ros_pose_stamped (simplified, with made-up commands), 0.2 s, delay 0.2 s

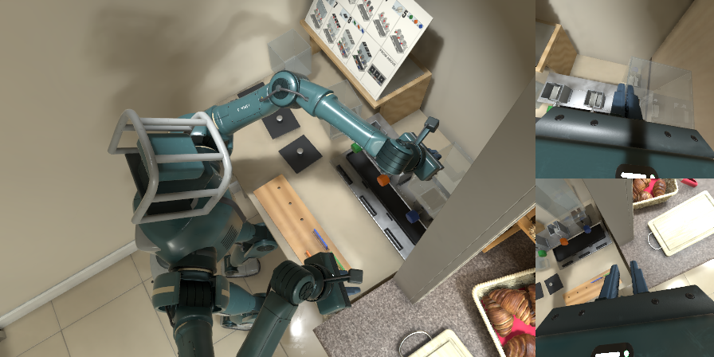R 420 -216 443, 56 14 -82, 25 -97 1, 20. L 651 95 404, 61 35 -71, 49 -87 0, 3. Base. Camera 342 -406 1392, -9 42 -90, 99 -1 -11
right_pose: {position: {x: 0.4204, y: -0.2156, z: 0.4427}, orientation: {x: -0.946, y: -0.124, z: -0.299, w: 0.033}}
right_gripper: {position: 0.0203}
left_pose: {position: {x: 0.6513, y: 0.0953, z: 0.4044}, orientation: {x: -0.894, y: -0.236, z: -0.367, w: 0.096}}
left_gripper: {position: 0.0027}
base: {forward: 0.0000, left: 0.0000, turn_left: 0.000}

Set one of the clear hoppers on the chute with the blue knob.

right_pose: {position: {x: 0.4200, y: -0.2156, z: 0.4426}, orientation: {x: -0.946, y: -0.124, z: -0.299, w: 0.032}}
left_pose: {position: {x: 0.6503, y: 0.0942, z: 0.3859}, orientation: {x: -0.894, y: -0.237, z: -0.367, w: 0.095}}
left_gripper: {position: 0.0033}
base: {forward: 0.0002, left: 0.0001, turn_left: 0.000}
